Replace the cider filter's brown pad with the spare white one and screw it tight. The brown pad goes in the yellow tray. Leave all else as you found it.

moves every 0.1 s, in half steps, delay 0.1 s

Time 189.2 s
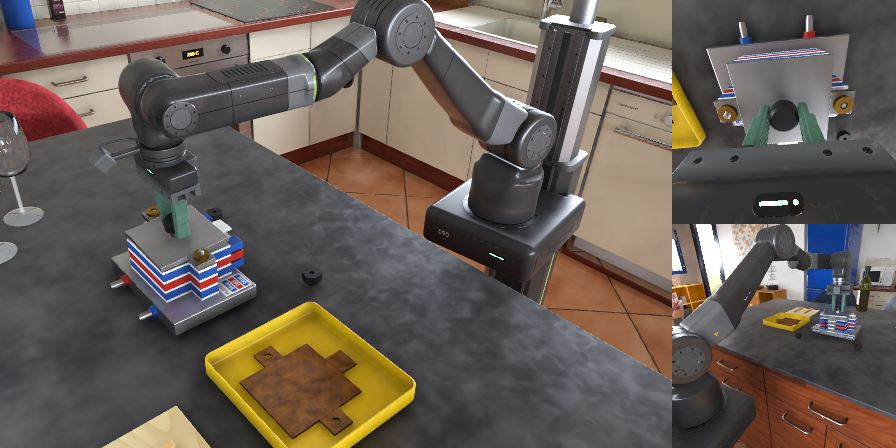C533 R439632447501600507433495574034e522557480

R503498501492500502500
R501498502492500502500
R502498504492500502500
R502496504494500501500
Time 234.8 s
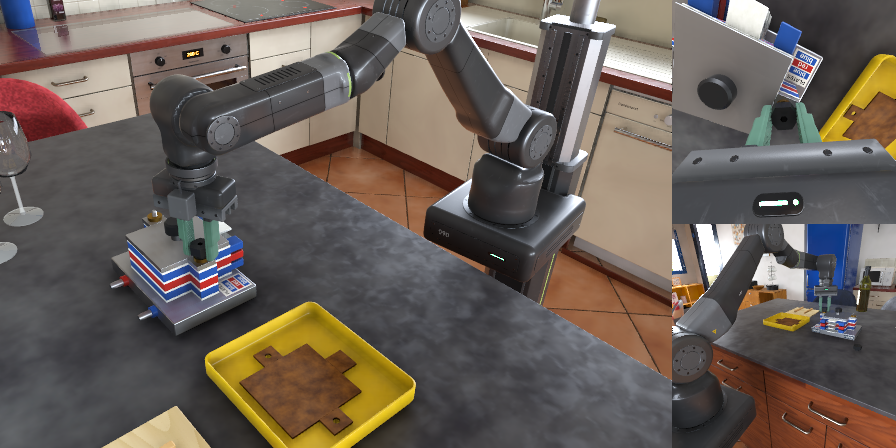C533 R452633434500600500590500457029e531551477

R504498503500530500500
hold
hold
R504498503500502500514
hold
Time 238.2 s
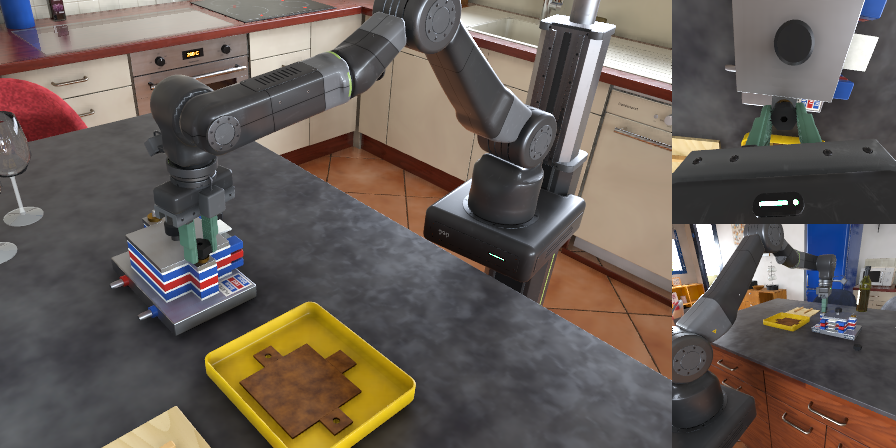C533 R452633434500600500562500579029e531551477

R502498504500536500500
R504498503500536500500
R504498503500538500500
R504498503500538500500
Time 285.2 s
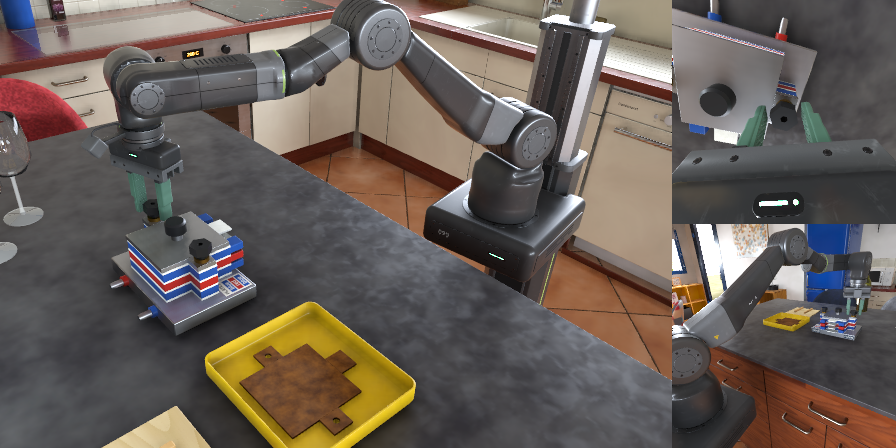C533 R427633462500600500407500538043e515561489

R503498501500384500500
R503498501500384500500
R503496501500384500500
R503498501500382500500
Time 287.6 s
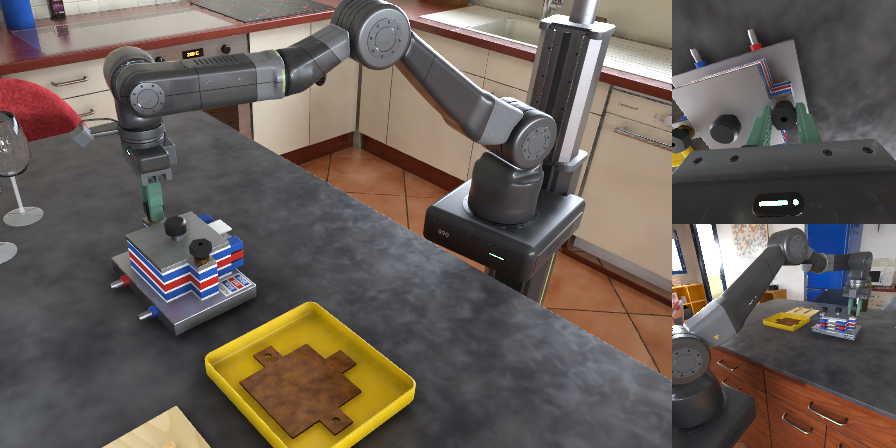C533 R426633462500600500457500590029e515561489

R504498500500616500500
R504498500500618500500
R504498500500618500500
R504498500500616500500
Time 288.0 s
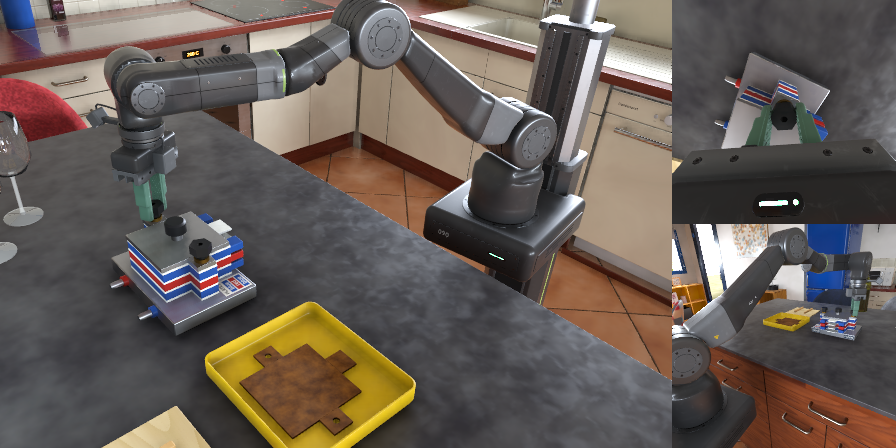C533 R426633462500600500542500591029e515561489

R504498500500616500500
R504498498500616500500
R504498498500616500500
R504498498500616500500
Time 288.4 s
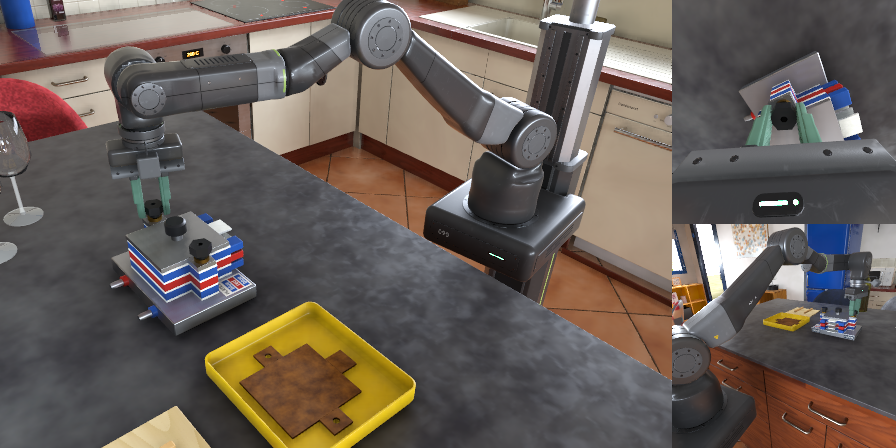C533 R427633462500600500596500526029e515561489

R504498498500616500500
R504498498500616500500
R504498498500616500500
R504498498500586500500
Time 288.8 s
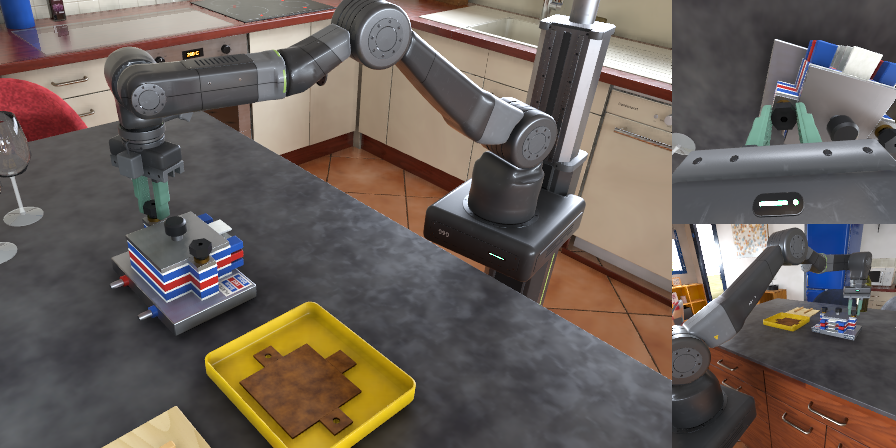C533 R427633462500600500582500443029e515561489

R504498498498540501500
hold
hold
hold
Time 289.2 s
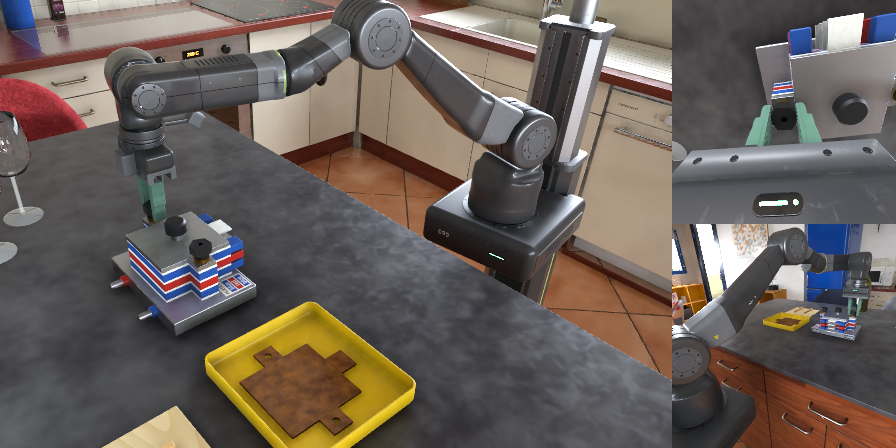C533 R427633462500600500563500422029e515561489

hold
R502498499500500500514
hold
hold
hold
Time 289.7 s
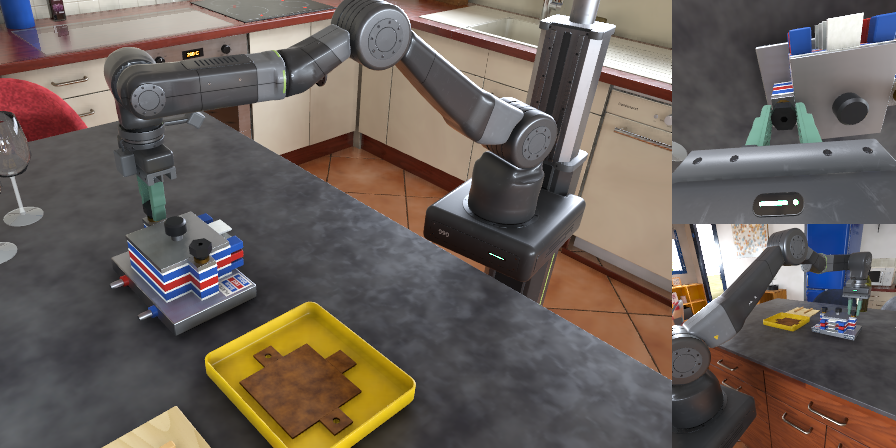C533 R427633462500600501563500422029e515561488

hold
hold
hold
R504496500498470501500
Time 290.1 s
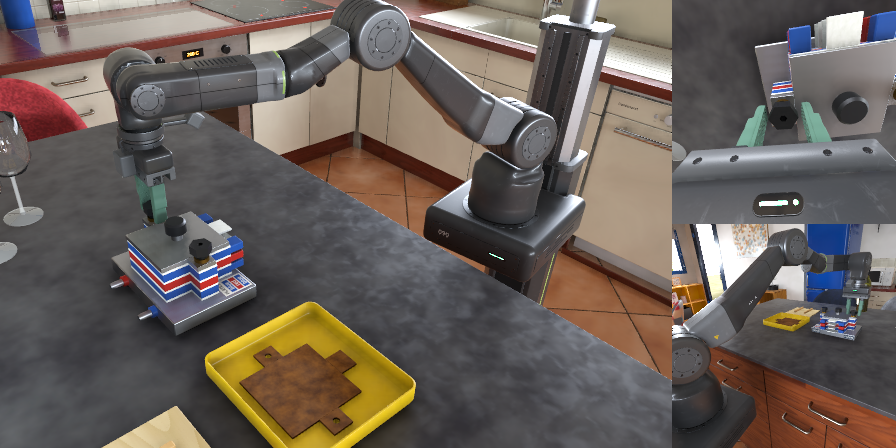C533 R427633462500600500563500422043e515561488

R504498500498422501500
R503498501500392500500
R503498501500384500500
R503498501500384500500
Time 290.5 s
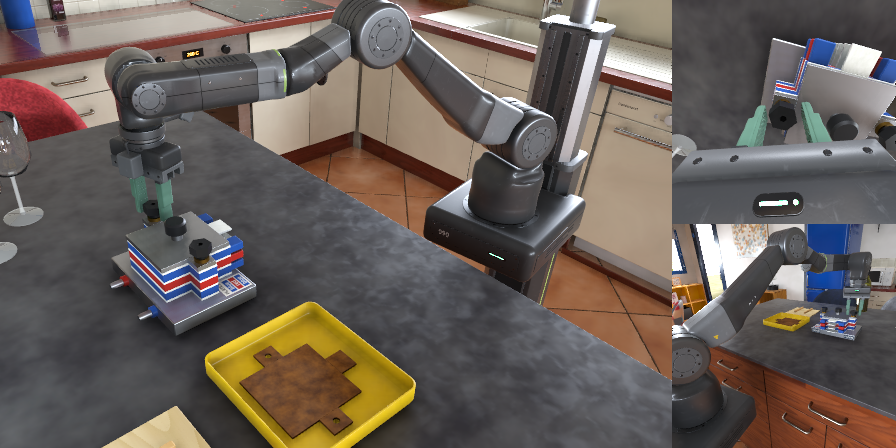C533 R427633462500600500592500460043e515561489

R503498501500384500500
R503498501500384500500
R503498501500384500500
R504496500501384502500
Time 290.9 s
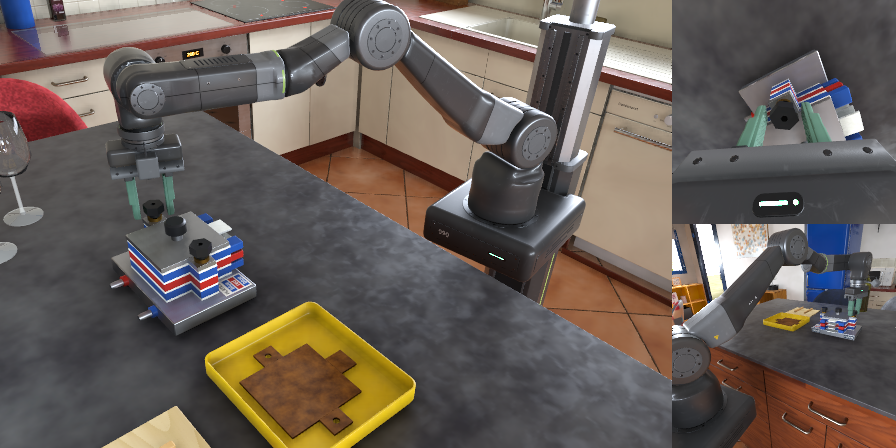C533 R427633462500600500589500545043e515561489

R504498500501384502500
R504498500500384500500
R503498501500384500500
R503498501500384500500
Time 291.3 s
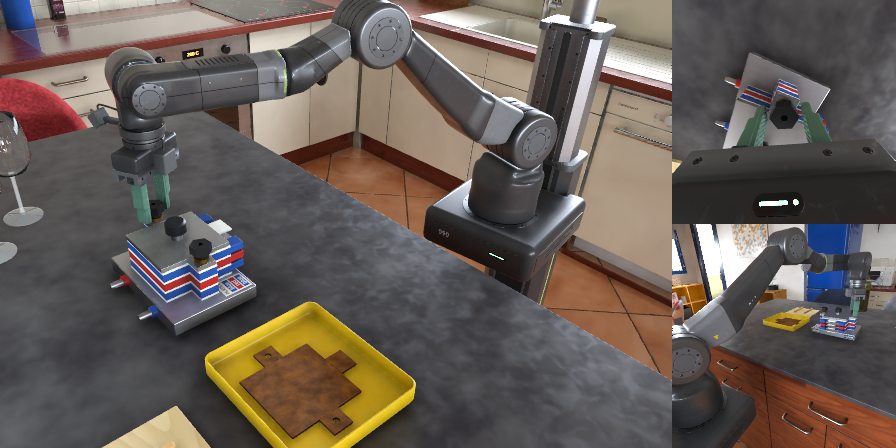C533 R427633462500600500523500597043e515561489

R503498501500384500500
R503498501500382500500
R503498501500382500500
R503498501500384500500
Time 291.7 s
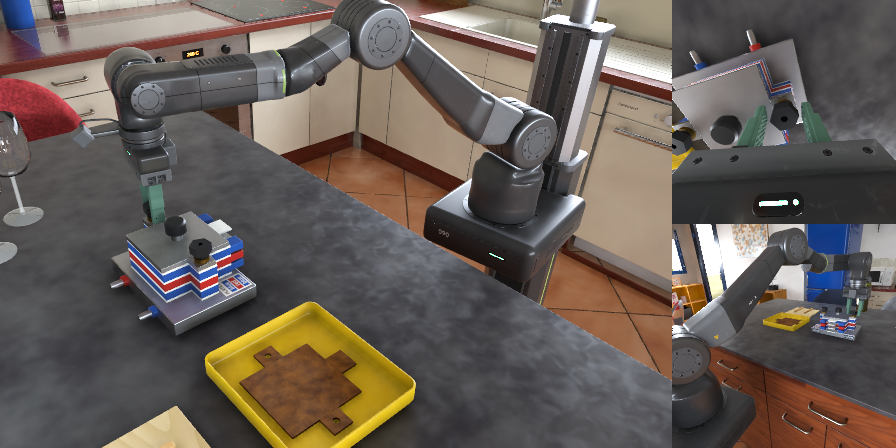C533 R427633462500600500440500580043e515561489

R503498501501384502500
R504498500501384502500
R504496500500384500500
R503498501500384500500
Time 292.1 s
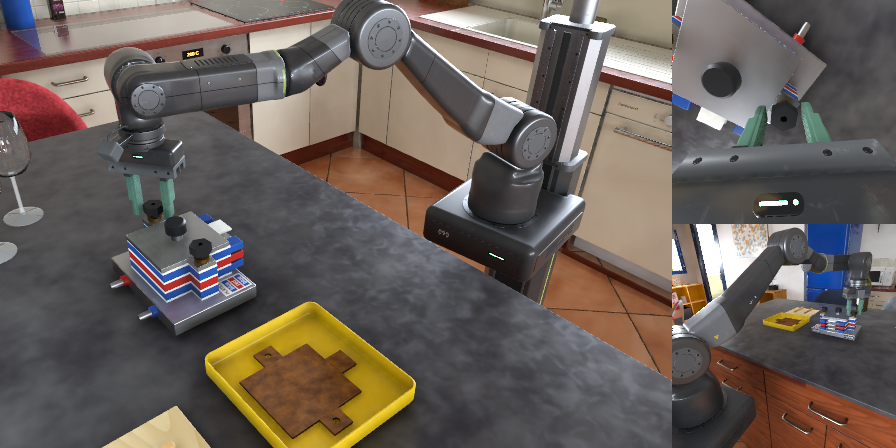C533 R427633462500600500400500506043e515561489

R503498501500384500500
R504498500500384500500
R504498498500384500460
R503498501501414502460
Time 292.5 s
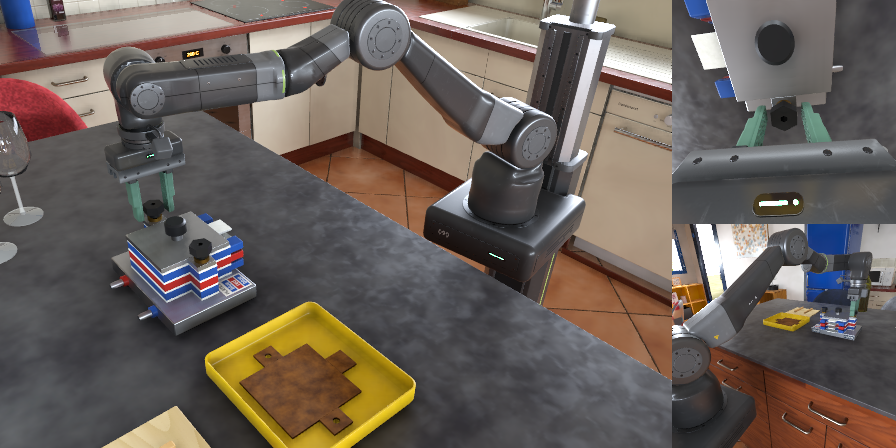C533 R427633462501600500431500427043e515561489

R503498501501460502460
R503496501500490500463
hold
R502496499498532501500
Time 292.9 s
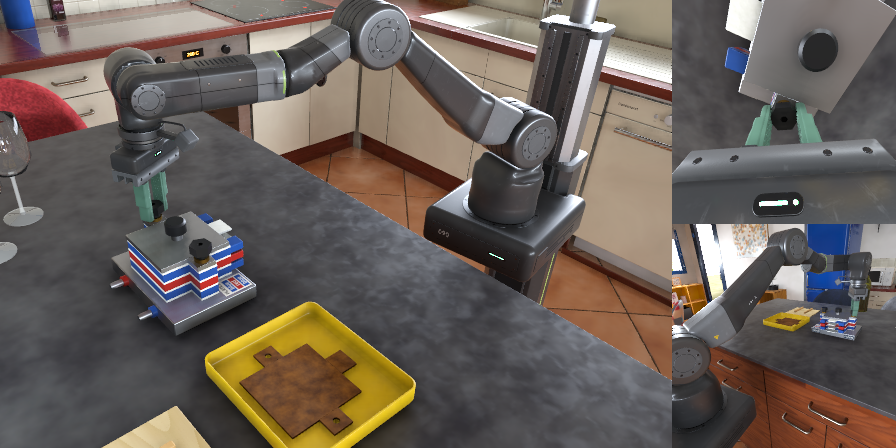C533 R427633462500600501465501406029e515561488

R502496499498578501500
R503496501500608500500
R503496501498616501500
R503496501498618501500
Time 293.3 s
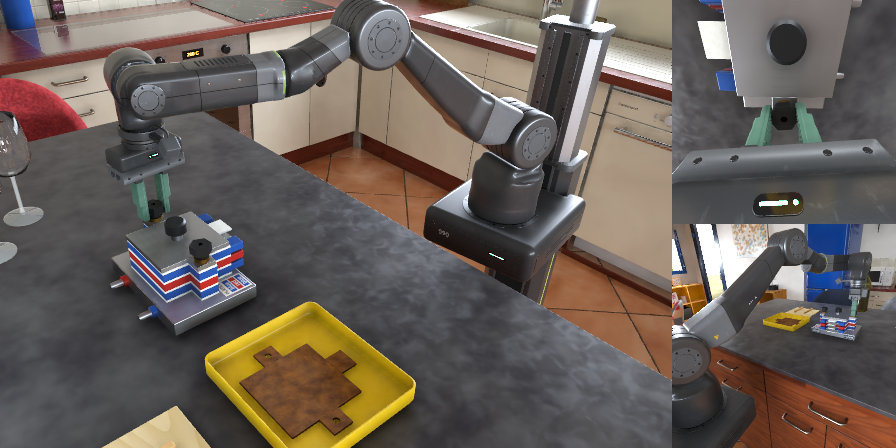C533 R427633462500600501425501434029e515561488

R504496500498616501500
R504496500498616501500
R504496500500616500500
R504496500500616500500
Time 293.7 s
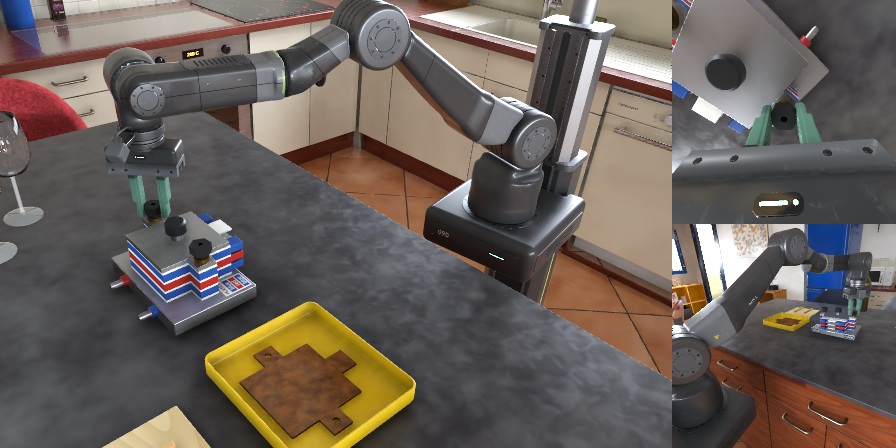C533 R427633462501600500401501515029e515561489

R504496500501618502500
R504496500501618502500
R504496500500616500500
R504496500500616500500
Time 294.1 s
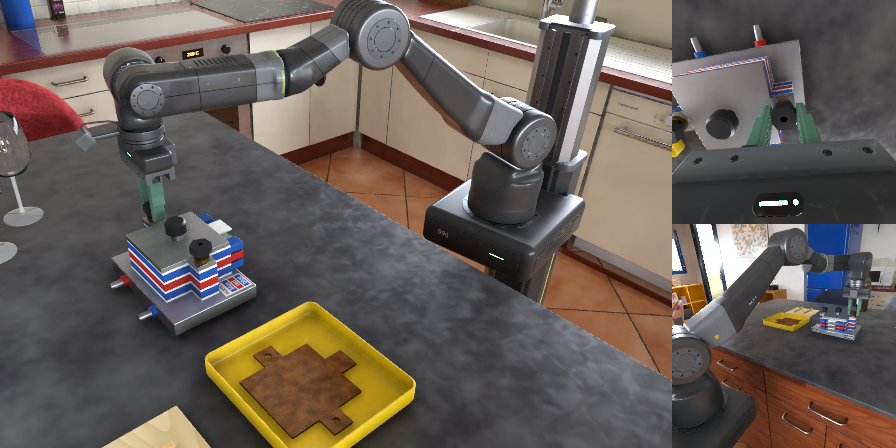C533 R427633462501600500448500585029e515561489

R504496500501616502500
R504498500500616500500
R504498500500616500500
R504498500500616500500
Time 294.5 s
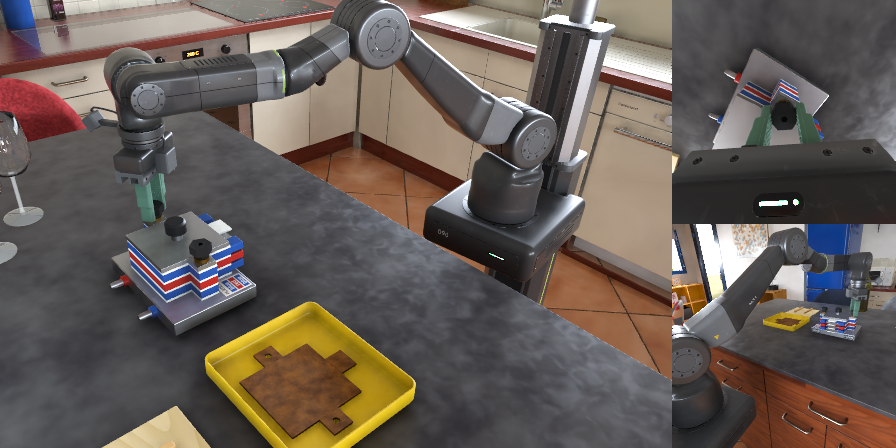C533 R427633462500600500532500595029e515561489

R504498500500618500500
R504498500500618500500
R504498498500616500500
R504498498500616500500
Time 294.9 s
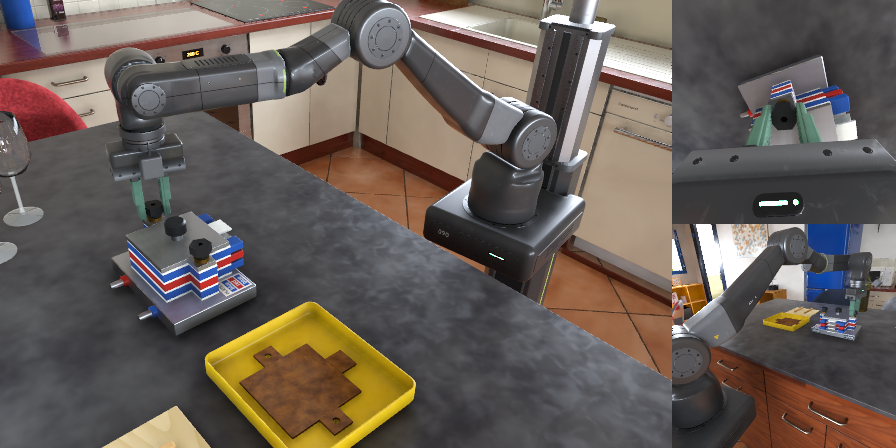C533 R427633462500600500593500537029e515560489

R504498498500618500500
R504498498500618500500
R504498498500616500500
R504498498500588500500
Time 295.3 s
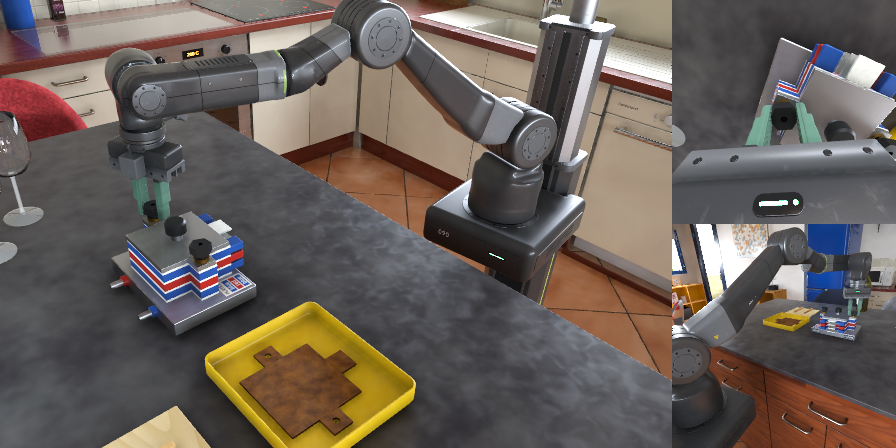C533 R427633462500600500588500453029e515561489

R504498498500542500500
hold
hold
R503498501500500500500
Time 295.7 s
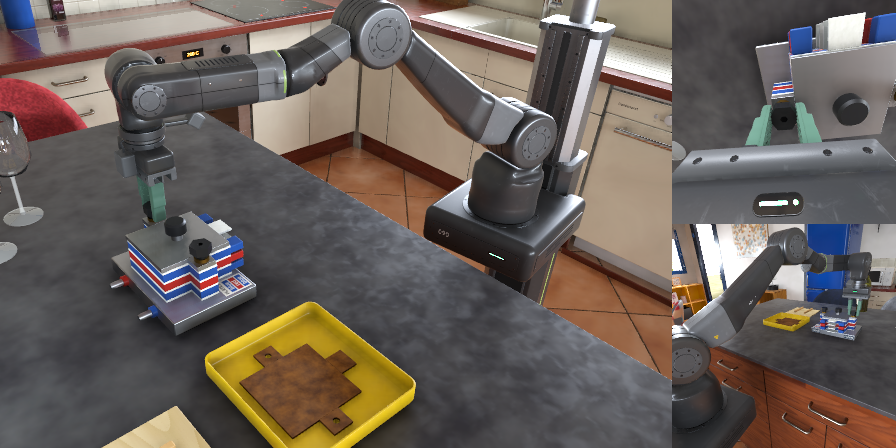C533 R427633462500600500563501423029e515561488

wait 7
R503498501500500500514
hold
hold
hold
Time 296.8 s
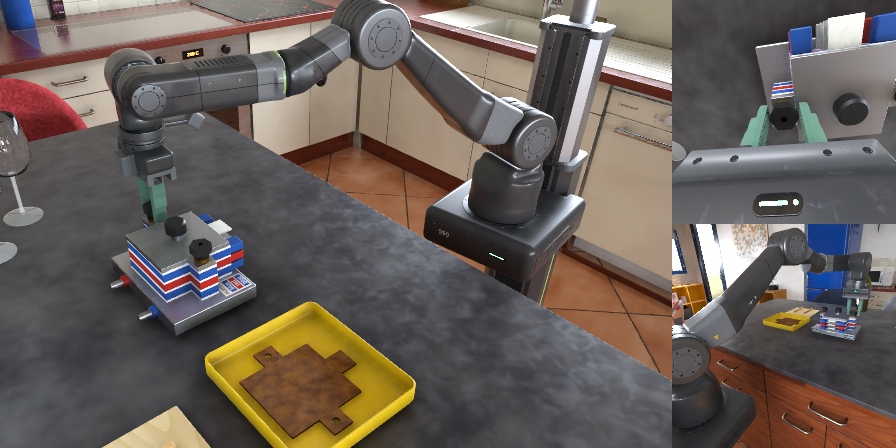C533 R427633462500600500563500422043e515561488

R504498500500498500500
R504498500500468500500
R504496498500422500500
R502496499500396500500
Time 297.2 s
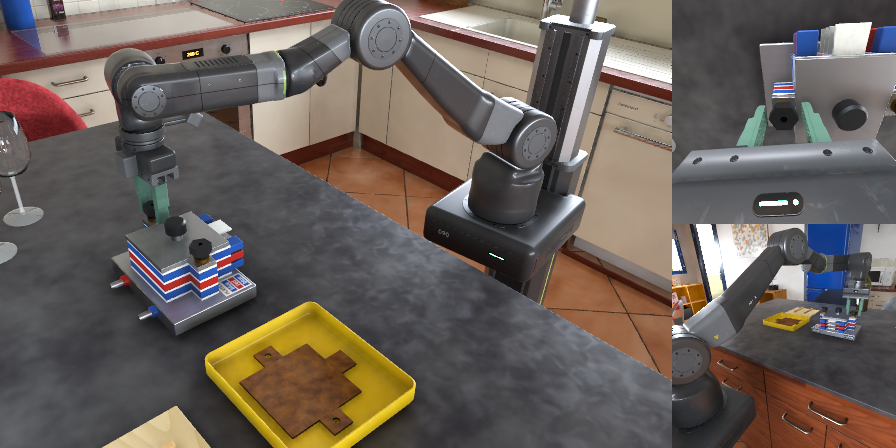C533 R427633462500600500576500435043e515561488

R503498501500390500500
R503498501500388500500
R503498501500388500500
R504498500500388500500
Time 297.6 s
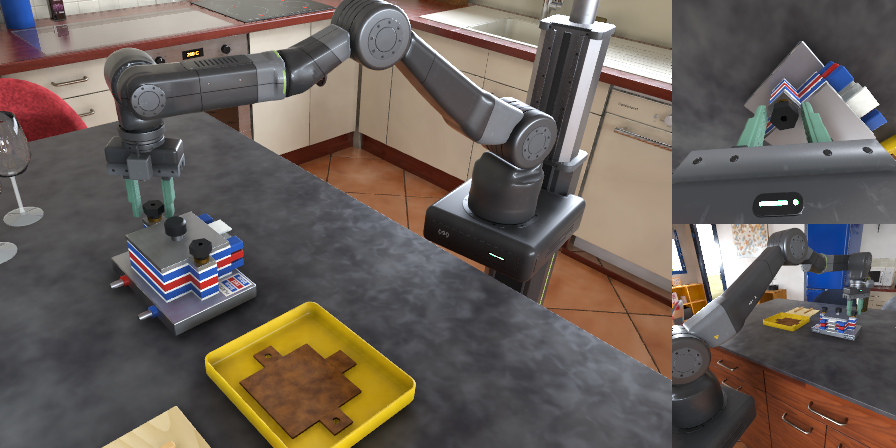C533 R427633462500600500599500512043e515561488

R504498500500388500500
R503496501500388500500
R503498501500390500500
R503498501500390500500
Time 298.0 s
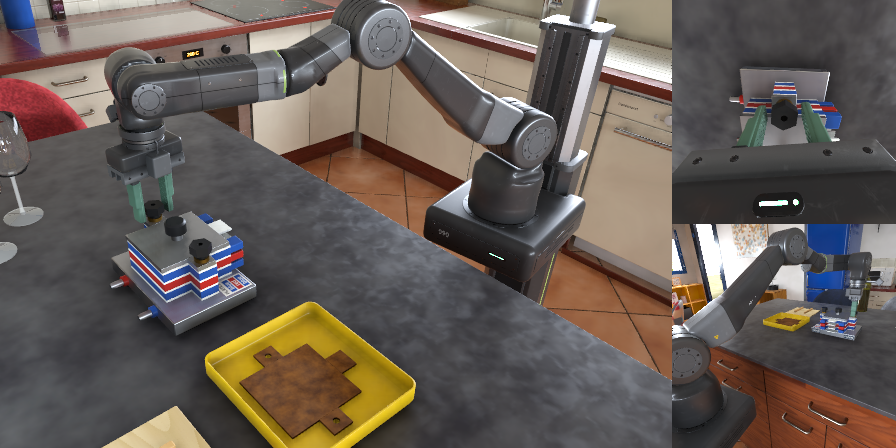C533 R427633462500600500558500582043e515561489

R504498500500388500500
R503498501500388500500
R503498501500388500500
R503498501500388500500
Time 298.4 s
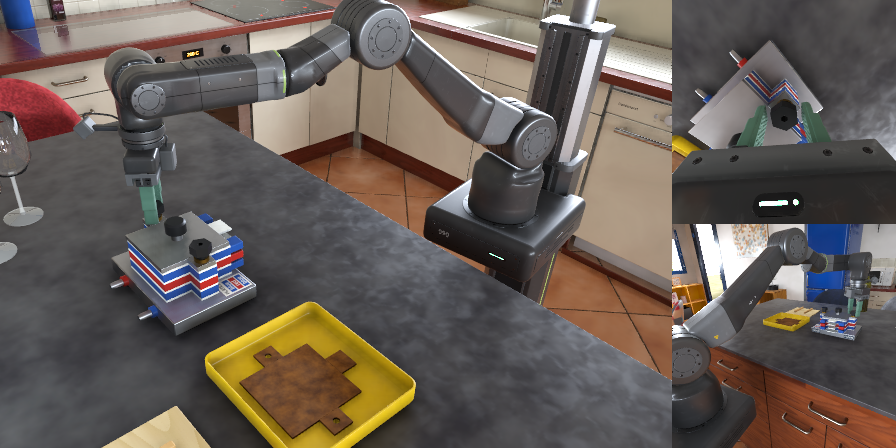C533 R427633462500600500478500598043e515561489

R504498500500388500500
R504498500501388502500
R503498501501388502500
R503496501500388500500
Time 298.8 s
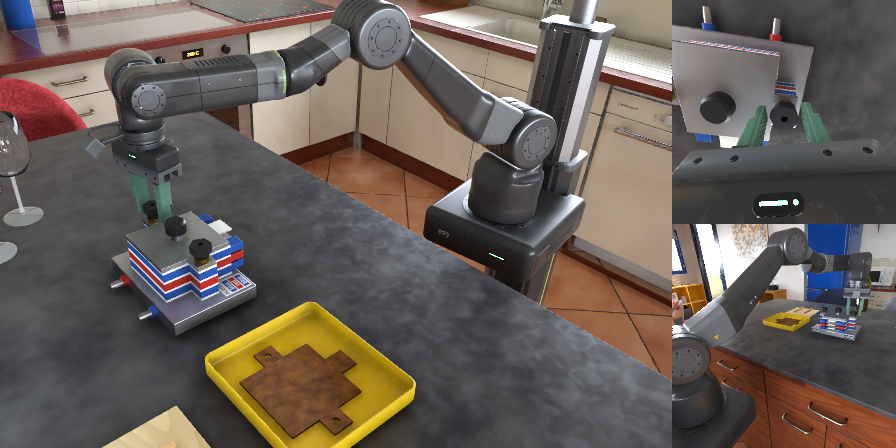C533 R427633462500600500413500549043e515561489

R503498501500390500460
R503498501500422500460
R504498500500468500460
R503498501500494500500
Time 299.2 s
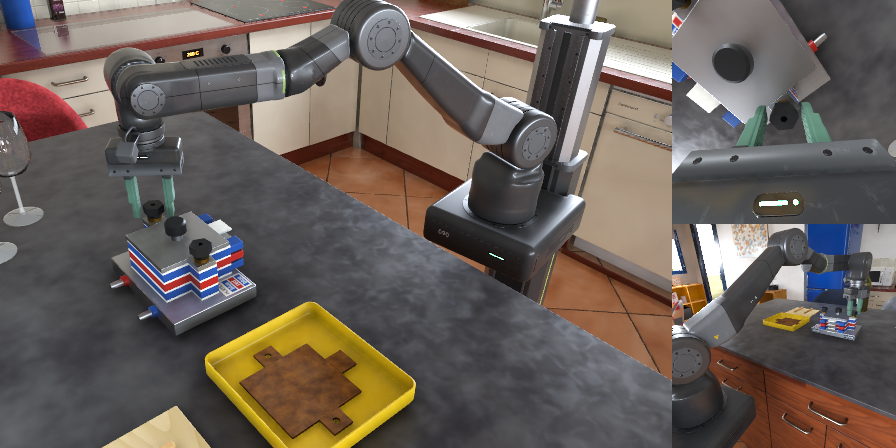C533 R427633462500600500401500485043e515561489

R503498501501500502461
hold
hold
R503498501500514500500
R503498501500534500500
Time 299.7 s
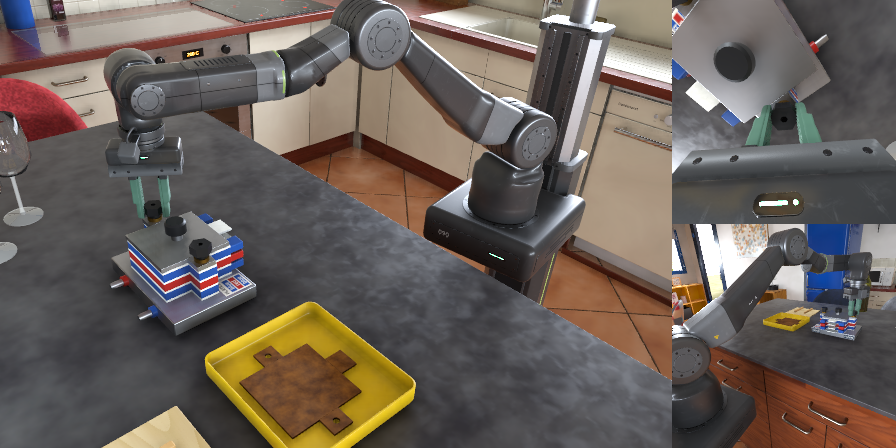C533 R427633462500600500401500484029e515561489

R503498501500546500500
R503498501500548500500
R503498501500546500500
R503496501500544500500
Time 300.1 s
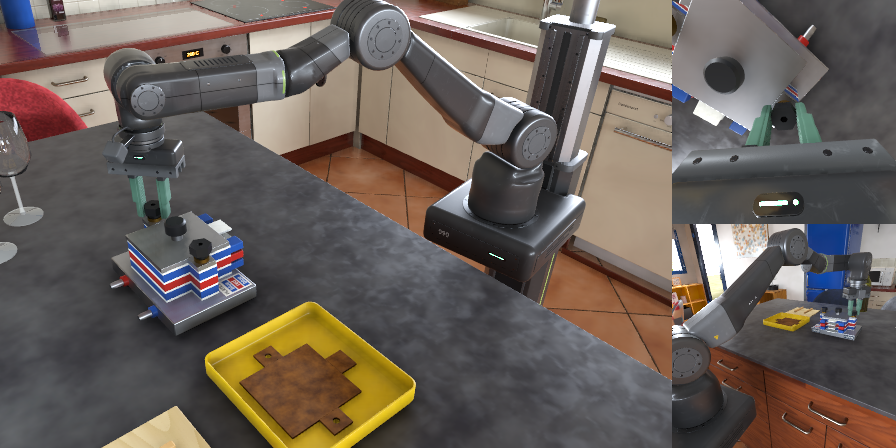C533 R427633462500600500401500512029e515561489

R504496500500542500500
R504496500500540500500
R504496500500540500500
R503496501500540500500
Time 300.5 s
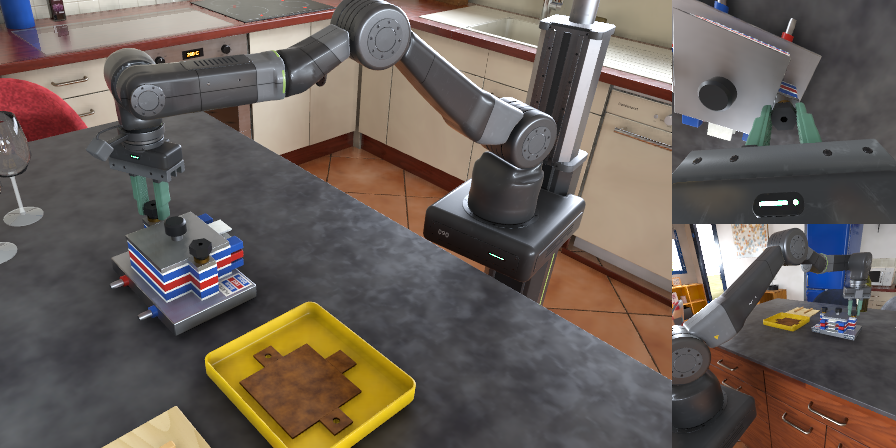C533 R427633462500600500409500540029e515561489

R503496501500540500500
R503496501500540500500
R504496500500540500500
R504496500500540500500
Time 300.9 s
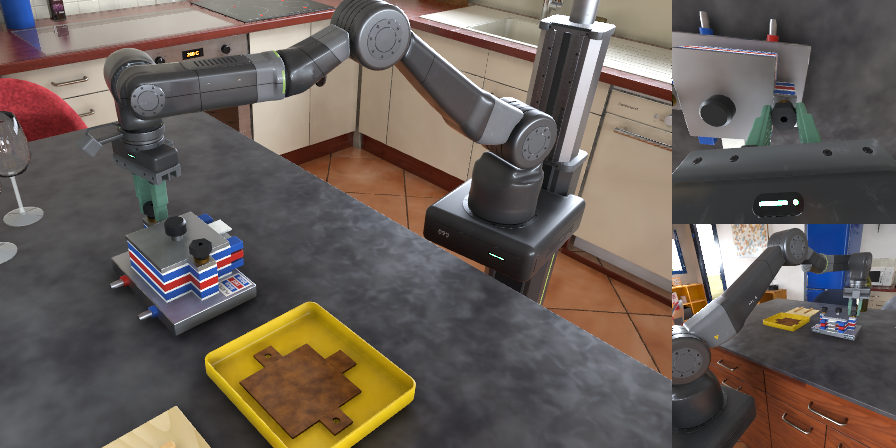C533 R427633462500600500423500564029e515561489

R504496500500532500500
R504496500500522500500
R504496500500518500500
R504496500500516500500
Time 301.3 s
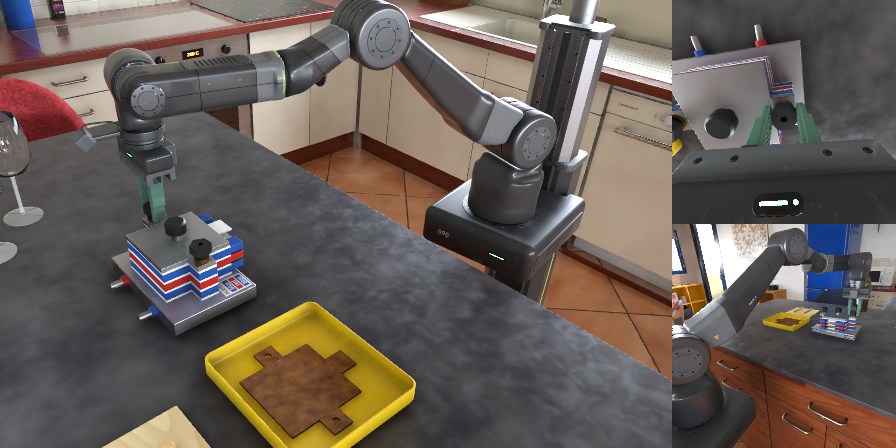C533 R427633462500600500439500579029e515561489

R504496500500516500500
R504496500500516500500
R504496500500516500500
R504496500500516500500
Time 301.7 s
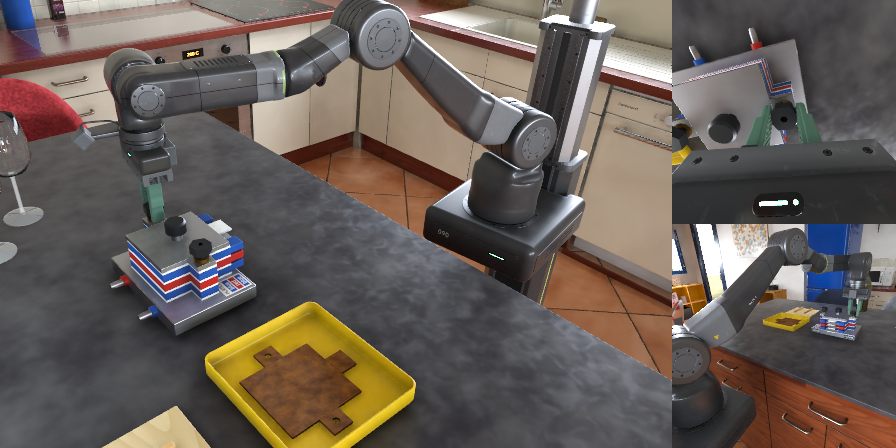C533 R427633462500600500446500584029e515561489

R504496500500516500500
R504496500500516500500
R504496500500516500500
R504496500500516500500
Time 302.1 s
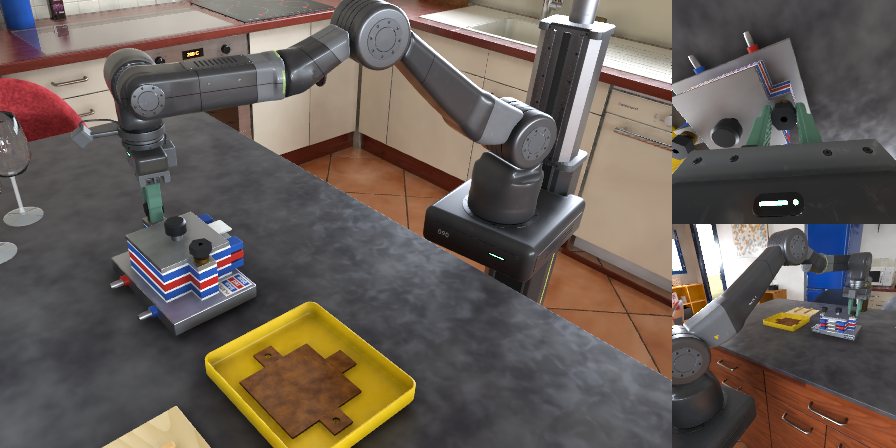C533 R427633462500600500454500589029e515561489

R504496500500516500500
R504496500500516500500
R504496500500516500500
R504496500500516500500
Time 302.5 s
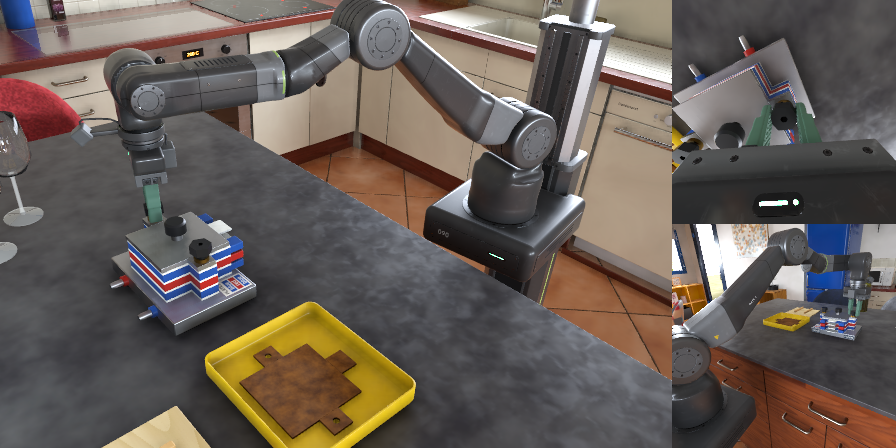C533 R427633462500600500463500593029e515561488

R504496500500516500500
R504496500500516500500
R504496500498516501500
R504496500498516501500
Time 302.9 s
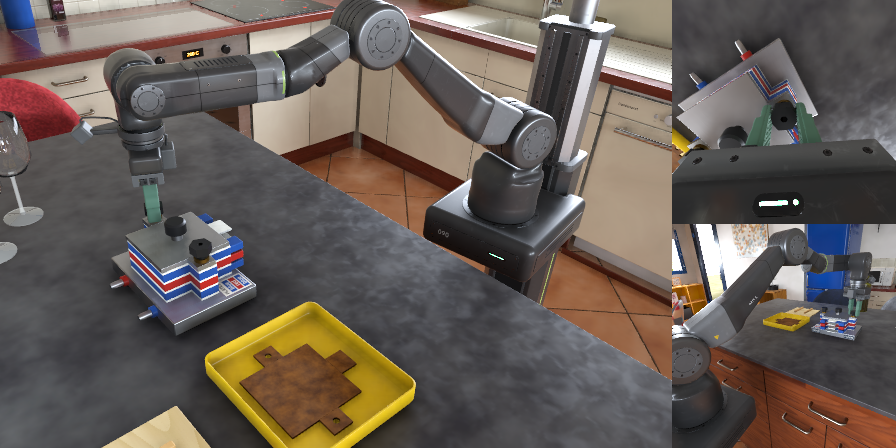C533 R427633462500600500471500596029e515561488

R504496500500516500500
R504496500500518500500
R503498501500498500500
hold
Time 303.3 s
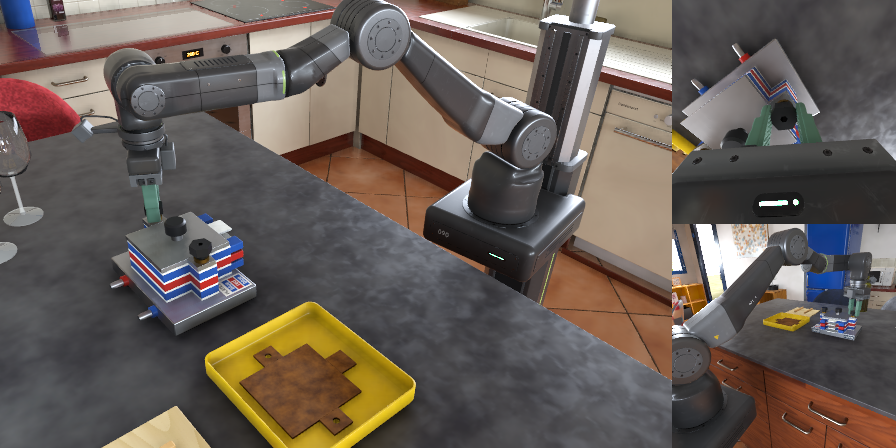C533 R427633462500600500478500598030e515561488

hold
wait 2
R503498501500500500515
hold
hold
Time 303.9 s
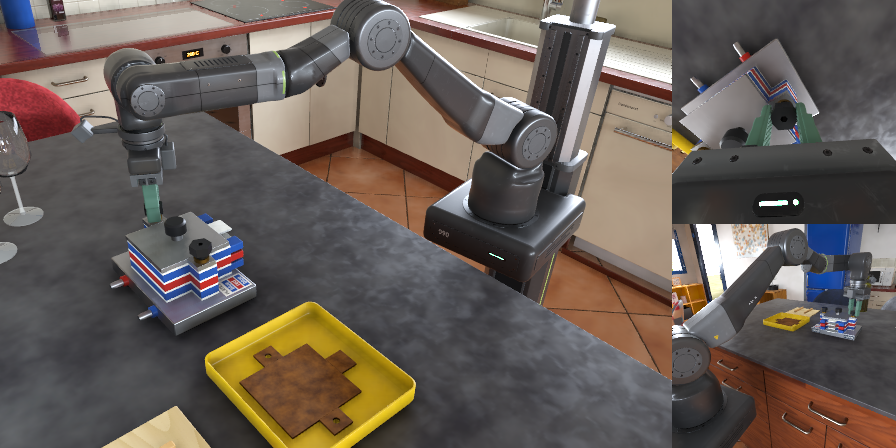C533 R427633462500600500475500597029e515561488

hold
R504498500
hold
R504484500
R503460501
R508432502500500500540
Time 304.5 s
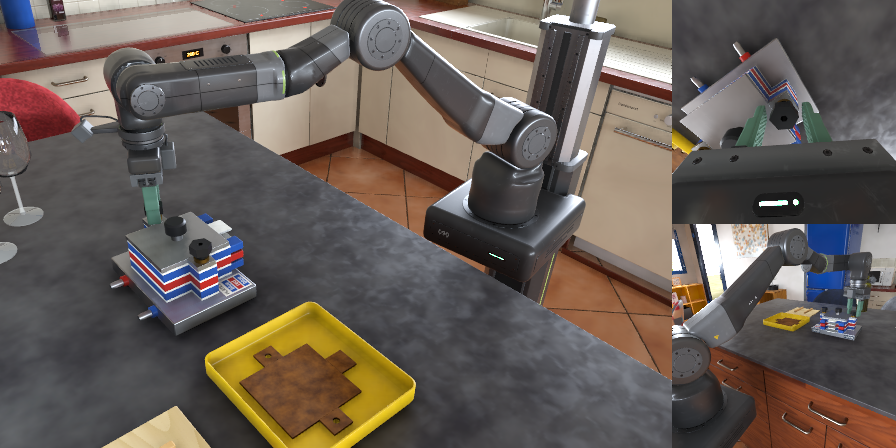C533 R427633462500600500475500597044e515561489

R518412508500500500540
R537408514500500500540
R562422525500500500540
R581436531500500500540
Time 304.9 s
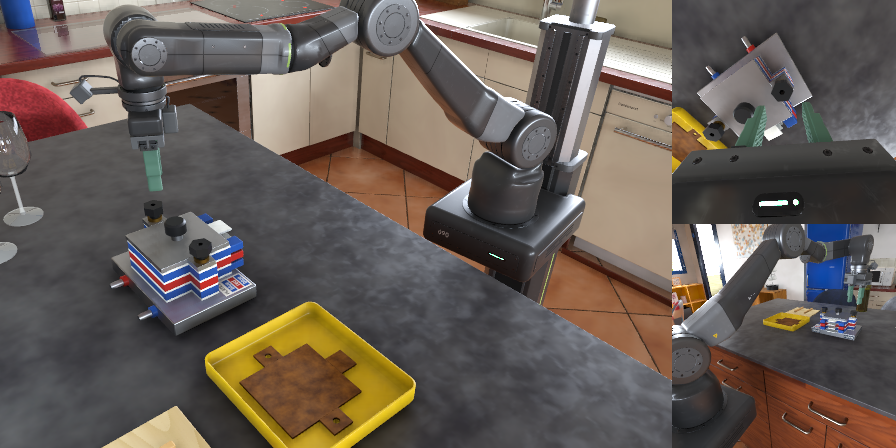C533 R430616463500600500475500597054e519554491

R587442534500500500535
R579452532
R562464525500500500500
R540478515
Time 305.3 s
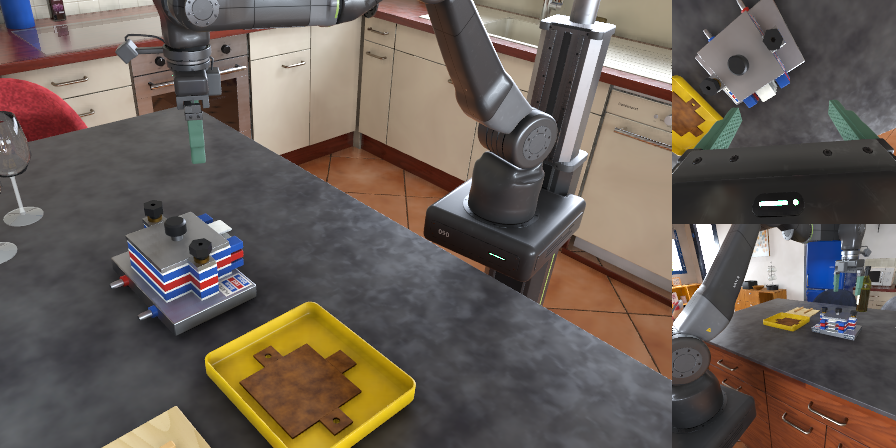C533 R447604470500600500475500597110e535535498

R519490506
hold
R503498501
hold
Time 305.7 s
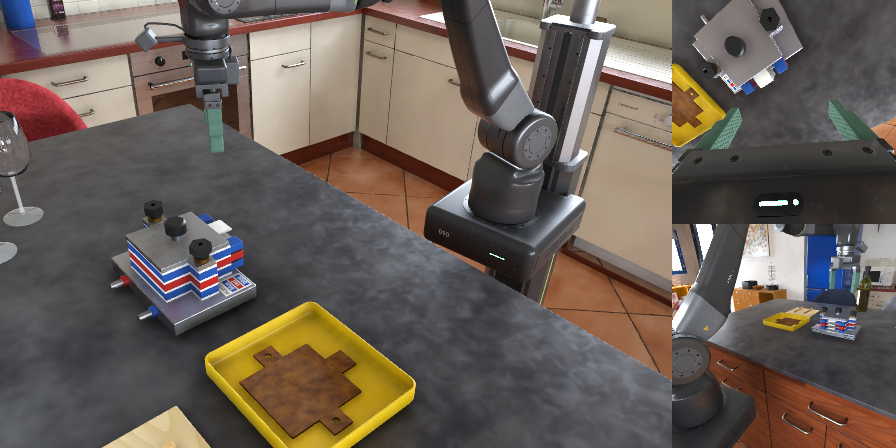C533 R452601472500600500475500597110e540532500

hold
hold
hold
hold
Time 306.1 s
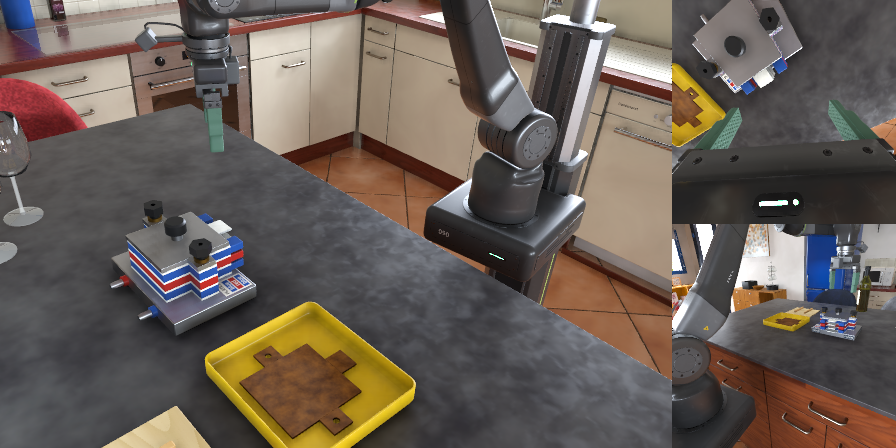C533 R452601472500600500475500597110e540531500

hold
hold
hold
hold
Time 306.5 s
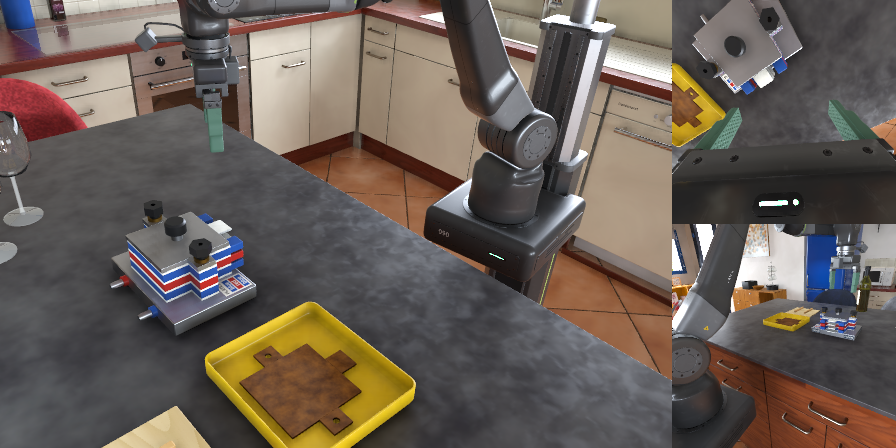C533 R452601472500600500475500597110e540531500

hold
hold
hold
hold
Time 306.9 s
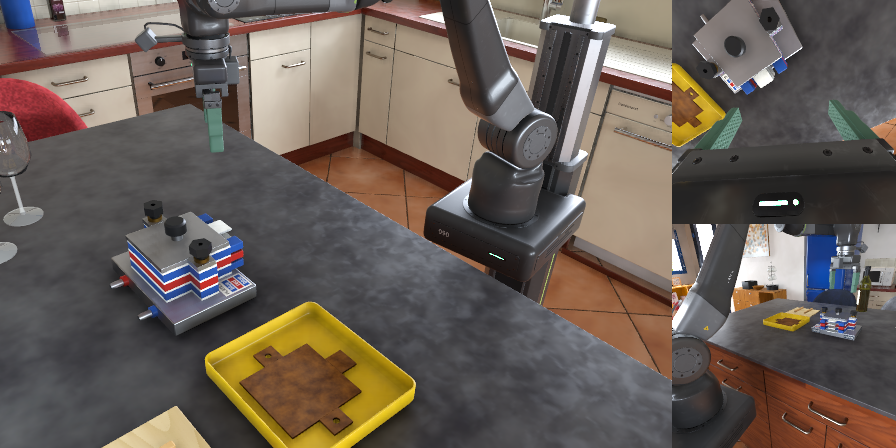C533 R452601472500600500475500597110e540531500

done
